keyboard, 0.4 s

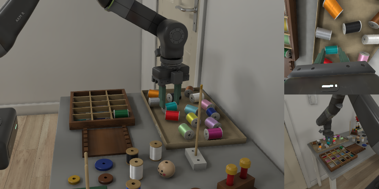R 94 434 1001, 0 100 0, 88 0 47, 42. Base. Camera 471, 0 38 93, 100 -1 0

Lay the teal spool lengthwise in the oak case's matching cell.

> r24 s1 x3
